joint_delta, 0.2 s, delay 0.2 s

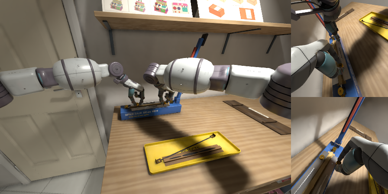R joints 137 14 -98 83 65 -102 127, 875 33 121, 16 7 -99, 52 -85 3, 7, tips 22 39 154, 24 76 155, 9 56 78. L joints -41 126 80 94 113 -54 -24, 812 213 121, 1 -2 -100, -53 85 -2, 5, tips 22 -41 153, 24 -76 155, 9 -55 79. Torso joints 283. Base. Head 14 26. Camera 267 22 443, 87 22 -44, 24 -97 0

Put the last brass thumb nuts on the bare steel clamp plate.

R499498500495498503498493t501509498i501491498m500500500 L500499499503497503503495t504483495i502517494m500499499 B500500500
